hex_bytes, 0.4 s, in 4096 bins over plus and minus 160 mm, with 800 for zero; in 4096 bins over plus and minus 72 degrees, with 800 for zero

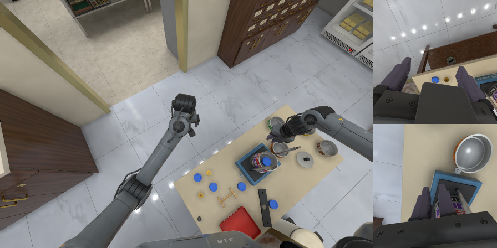R 474 765 208, -1 100 -1, 84 0 -55, 19. L -5 652 248, 0 100 0, 99 0 11, 94. Base. Camera 913, 0 93 36, 100 0 0

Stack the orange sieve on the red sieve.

970C56A80801803968CC5800800800800800800000800800800
